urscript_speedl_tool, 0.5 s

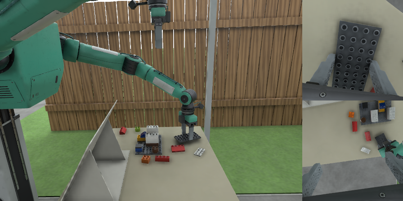R 26 18 780, 0 100 0, 0 0 100, 110. L 174 488 964, 0 100 0, 35 0 -94, 60. Base. Camera 521, -1 29 96, 100 4 0

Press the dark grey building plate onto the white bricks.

speedl(in_tool([0.000, 0.000, 0.000, 0.00, 0.00, 0.00]), a=5) # right
rq_move(0) # right
speedl(in_tool([-0.112, -0.016, -0.110, -0.01, 0.00, -0.72]), a=5) # left
rq_move(140) # left
set_base([0.000, 0.000, 0.000])
